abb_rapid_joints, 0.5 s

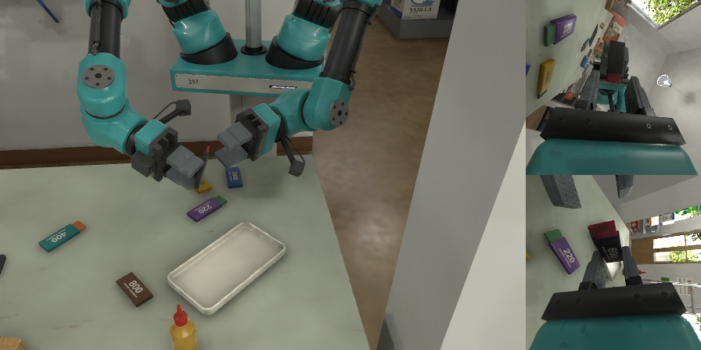R joints -8 66 51 63 49 -3, 845 41 946, 33 89 -31, 28 22 93, 28. L joints 5 51 90 120 47 129, 773 88 954, 77 -64 -7, 28 22 93, 42. Camera 1473 265 1421, -80 -13 -59, -15 99 -1
T_ROB_R: MoveAbsJ [-8.1,65.9,50.7,63.4,49.2,-3.3], vmax, fine, tool0;
T_ROB_R: g_MoveTo 28.1;
T_ROB_L: MoveAbsJ [4.6,51.2,89.6,120.5,47.4,129.2], vmax, fine, tool0;
T_ROB_L: g_MoveTo 41.9;

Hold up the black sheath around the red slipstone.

T_ROB_R: g_MoveTo 0.4;
T_ROB_L: MoveAbsJ [3.7,52.5,87.0,120.3,46.2,130.5], vmax, fine, tool0;
